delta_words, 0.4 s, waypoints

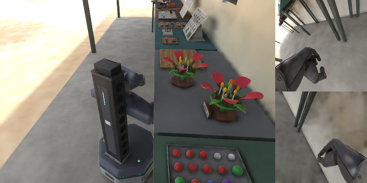R 518 1050 1171, 1 100 1, 88 -2 47, 0, tips 15 39 124, 18 51 125, 6 43 69, -10 41 61, -21 40 55. L -200 1032 1489, 0 100 0, -58 -1 -81, 11, tips 17 -28 107, 17 -65 108, 6 -43 74, -10 -40 66, -21 -39 59. Base. Camera 1519, -1 58 81, 100 2 0

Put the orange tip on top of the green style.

R left 1 up 1 tipaway 0t500503499i500497499m500500500r500500500l501500501 L right 0 tipaway 0 open 1t500500500i501500500m500500500r500500500l500500500 B511463500
